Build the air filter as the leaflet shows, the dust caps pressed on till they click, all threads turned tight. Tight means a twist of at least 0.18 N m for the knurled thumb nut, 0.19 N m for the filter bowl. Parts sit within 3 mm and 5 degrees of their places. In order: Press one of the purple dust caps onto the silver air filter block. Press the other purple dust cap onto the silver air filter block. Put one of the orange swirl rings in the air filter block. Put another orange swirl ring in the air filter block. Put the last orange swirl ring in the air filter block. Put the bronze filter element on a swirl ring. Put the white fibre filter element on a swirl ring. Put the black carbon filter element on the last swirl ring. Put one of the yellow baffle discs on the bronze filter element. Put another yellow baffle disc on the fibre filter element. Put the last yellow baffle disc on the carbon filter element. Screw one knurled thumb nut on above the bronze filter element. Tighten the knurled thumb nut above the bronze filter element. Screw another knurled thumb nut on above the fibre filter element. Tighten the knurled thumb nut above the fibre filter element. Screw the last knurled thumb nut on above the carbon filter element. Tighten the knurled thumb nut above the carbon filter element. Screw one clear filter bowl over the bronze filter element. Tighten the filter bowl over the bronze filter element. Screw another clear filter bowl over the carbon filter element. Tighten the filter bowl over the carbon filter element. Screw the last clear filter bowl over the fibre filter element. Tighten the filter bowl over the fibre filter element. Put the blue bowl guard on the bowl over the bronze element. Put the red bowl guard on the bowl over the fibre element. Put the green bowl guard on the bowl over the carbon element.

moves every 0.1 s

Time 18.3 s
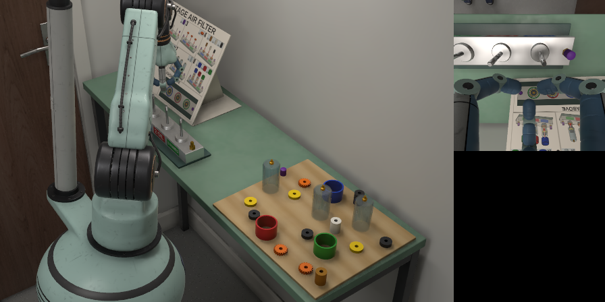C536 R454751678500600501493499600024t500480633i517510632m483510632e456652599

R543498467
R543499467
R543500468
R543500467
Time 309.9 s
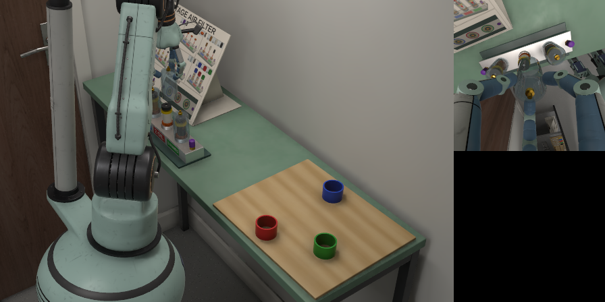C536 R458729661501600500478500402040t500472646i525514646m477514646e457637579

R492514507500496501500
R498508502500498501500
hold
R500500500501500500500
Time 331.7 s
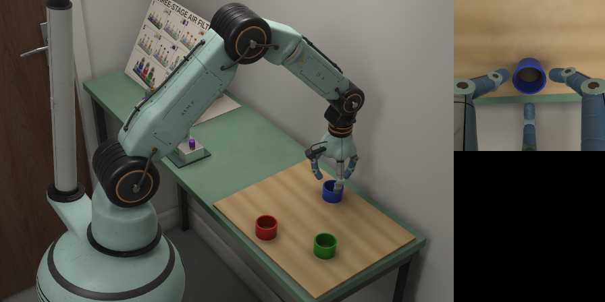C536 R570769589500600500496500600062t500461647i534519646m466520647e508652561

R500518500
R500516500
R500511500
hold
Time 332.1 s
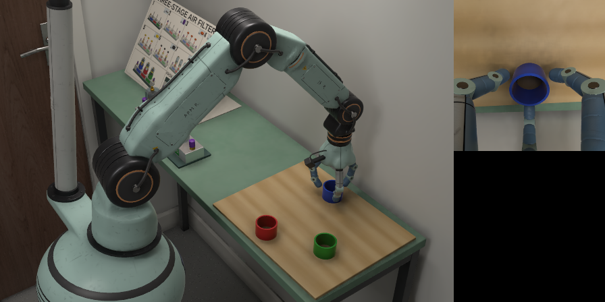C536 R570776589500600500496500600062t500461647i534519646m466520647e511656562

R500501500
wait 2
Rt500505500i496498500m504497500
hold
Rt500505500i496498500m504498500
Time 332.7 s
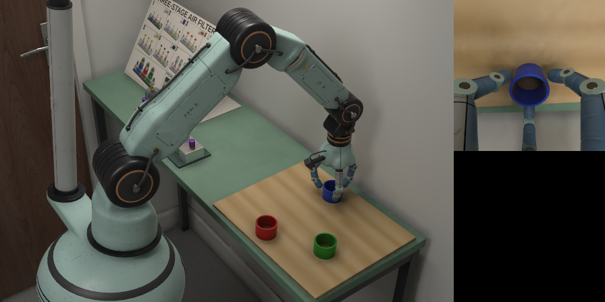C536 R570776589500600500496500600056t500465647i532518646m469518647e511656562

Rt500505500i496498500m504498500
Rt500505500i496498500m504498500
Rt500499500i500501500m504498500
Rt500503499i495497499m505497499
Rt500508497i490494496m510494496
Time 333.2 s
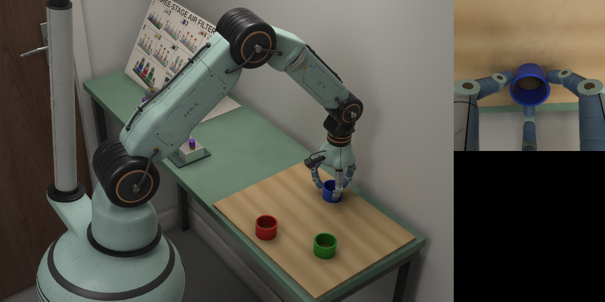C536 R570776589500600500496500600051t500467647i530517647m472516647e511656562

Rt500513496i485491495m513492495
hold
R500496500
R500490500
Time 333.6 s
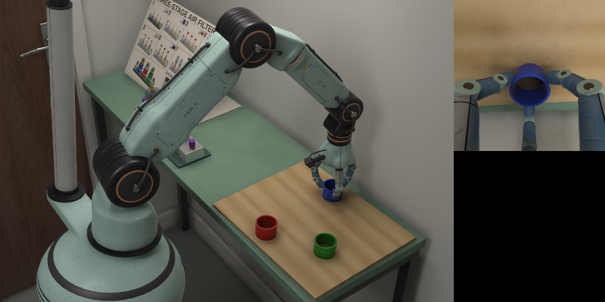C536 R570775589500600500496500600048t500468646i528517646m472516646e510655562

R498478502
R495463503
R490453507
R482452513
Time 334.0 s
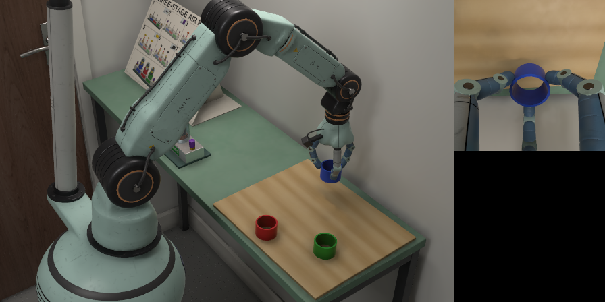C536 R567758591501600501496499600048t500468646i528517646m472516646e503648560

R475458518
R468463523
R463470527
R459477530
